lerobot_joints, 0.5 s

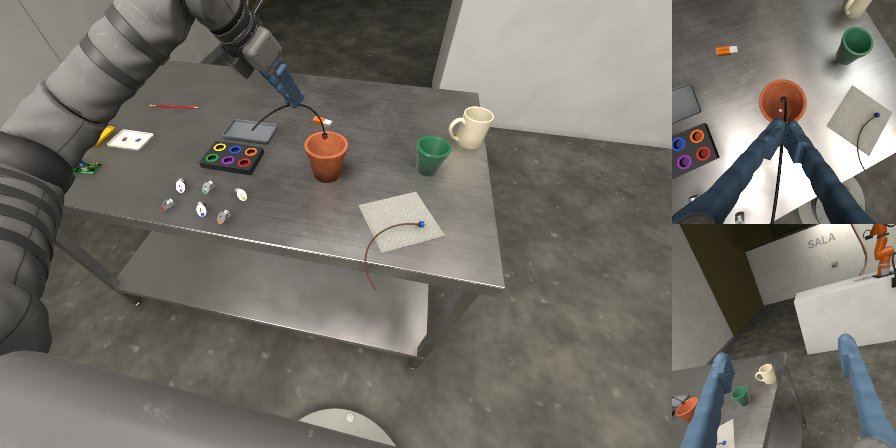R joints 8 56 66 126 -124 99 -21, 395 -524 498, 98 17 -7, 16 -98 -12, 124. L joints 72 46 -47 101 -141 109 -22, 633 221 256, 45 -29 -84, -54 -84 0, 0. Camera 94 16 570, 61 13 -78, 22 -98 0
{"right_j1.pos": 7.9, "right_j2.pos": 56.3, "right_j3.pos": 66.0, "right_j4.pos": 126.2, "right_j5.pos": -124.3, "right_j6.pos": 98.6, "right_j7.pos": -20.5, "right_grip.pos": 100, "left_j1.pos": 71.7, "left_j2.pos": 45.7, "left_j3.pos": -47.3, "left_j4.pos": 101.0, "left_j5.pos": -141.5, "left_j6.pos": 108.6, "left_j7.pos": -21.9, "left_grip.pos": 0}

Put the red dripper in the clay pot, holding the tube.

{"right_j1.pos": 7.9, "right_j2.pos": 56.3, "right_j3.pos": 66.0, "right_j4.pos": 126.2, "right_j5.pos": -124.3, "right_j6.pos": 98.6, "right_j7.pos": -20.5, "right_grip.pos": 100, "left_j1.pos": 54.5, "left_j2.pos": 48.2, "left_j3.pos": -41.2, "left_j4.pos": 107.3, "left_j5.pos": -143.4, "left_j6.pos": 93.1, "left_j7.pos": -16.6, "left_grip.pos": 0}
